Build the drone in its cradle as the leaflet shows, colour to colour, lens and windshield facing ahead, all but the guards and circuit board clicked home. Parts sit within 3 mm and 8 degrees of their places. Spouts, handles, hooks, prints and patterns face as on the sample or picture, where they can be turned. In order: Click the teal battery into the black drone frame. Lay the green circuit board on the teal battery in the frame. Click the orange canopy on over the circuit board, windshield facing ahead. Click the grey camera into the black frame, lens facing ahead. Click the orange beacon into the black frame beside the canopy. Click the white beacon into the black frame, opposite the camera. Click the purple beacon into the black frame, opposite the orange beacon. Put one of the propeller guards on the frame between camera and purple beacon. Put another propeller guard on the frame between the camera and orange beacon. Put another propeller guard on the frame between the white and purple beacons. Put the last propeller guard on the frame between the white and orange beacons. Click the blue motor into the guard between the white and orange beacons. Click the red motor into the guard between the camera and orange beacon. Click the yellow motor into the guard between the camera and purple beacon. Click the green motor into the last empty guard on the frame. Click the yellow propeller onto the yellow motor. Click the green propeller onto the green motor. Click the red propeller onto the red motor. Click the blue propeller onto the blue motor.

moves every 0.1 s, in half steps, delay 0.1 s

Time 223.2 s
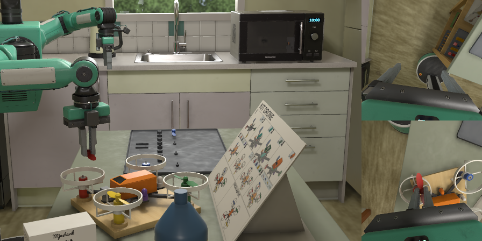C514 R438609580500600500586500551011e346556574 L422586821500600501525501403110e361544890

R487530465500490500500e489500502
R495524489500494500500e500502500
R500514500
hold
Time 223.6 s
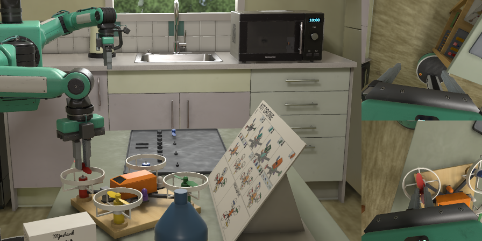C514 R437615573500600501582500557011e343556575 L422586821500600501525501403110e361543890

hold
hold
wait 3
R498498504
hold
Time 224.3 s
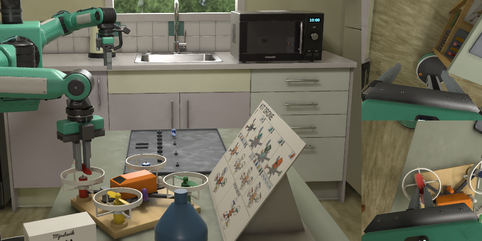C514 R437615573500600500582500557011e343556575 L422587821500600501525501403110e361543890

hold
hold
R497504499493498497500
R497512499490498495500
R498518501492498495500
